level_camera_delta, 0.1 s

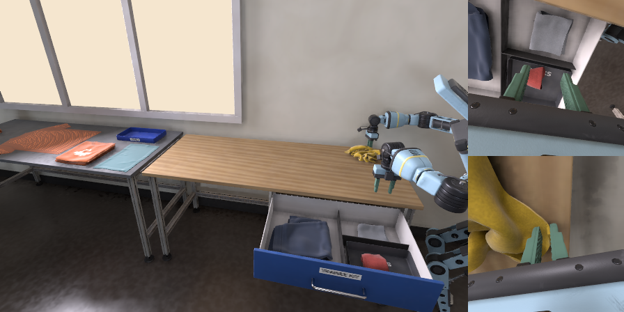R 963 835 1785, -1 100 -9, 13 9 99, 14. L 684 720 1070, 0 100 0, 97 0 -25, 50. Base. Camera 1031, -1 44 90, 100 3 0

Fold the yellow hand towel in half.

R500503498499500499496 L500500500500500500500 B500500500
